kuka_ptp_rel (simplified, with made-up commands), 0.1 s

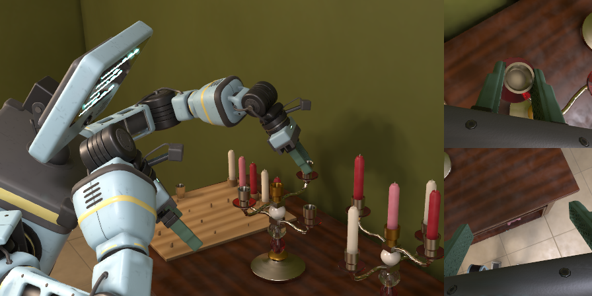R joints 123 45 -42 136 -87 111 -114, 401 -179 354, 54 20 -82, 34 -94 0, 110. L joints 130 50 -85 86 -100 71 24, 680 310 255, 55 -12 -82, -24 -97 -2, 29. Torso joints 350. Base. Camera 493 -1256 928, -2 93 -37, 100 0 -4

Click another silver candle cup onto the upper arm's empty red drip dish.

L: PTP_REL {A1 -0.02, A2 0.01, A3 0.02, A4 -0.10, A5 0.10, A6 0.03, A7 -0.12}
L: GRIP(19.0)
